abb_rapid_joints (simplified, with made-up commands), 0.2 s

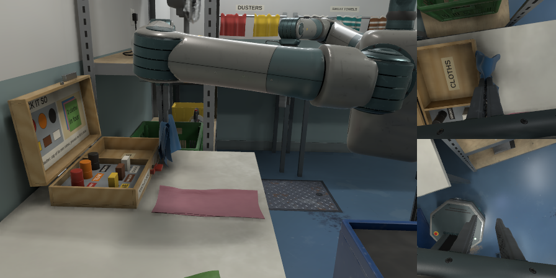R joints 109 57 -93 141 -74 90 -96, 389 -250 158, 0 0 -100, 0 -100 0, 40. L joints 96 28 -87 89 95 -95 -3, 655 136 145, 0 0 -100, -90 -44 0, 3. Torso joints 610. Base. Camera 40 1006 426, 44 -84 -31, -88 -47 1
T_ROB_R: MoveAbsJ [108.9,57.0,-93.0,141.0,-73.6,90.0,-96.4], v10, fine, tool0;
T_ROB_R: g_MoveTo 40.3;
T_ROB_L: MoveAbsJ [96.3,28.5,-87.3,89.1,95.3,-95.5,-2.8], v10, fine, tool0;
T_ROB_L: g_MoveTo 3.1;
Set_torso [609.6];
Set_base [0.0,0.0,0.0];

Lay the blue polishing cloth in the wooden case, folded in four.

T_ROB_L: MoveAbsJ [95.5,28.0,-87.6,84.3,93.9,-95.0,-7.1], v100, fine, tool0;
T_ROB_L: g_MoveTo 3.5;
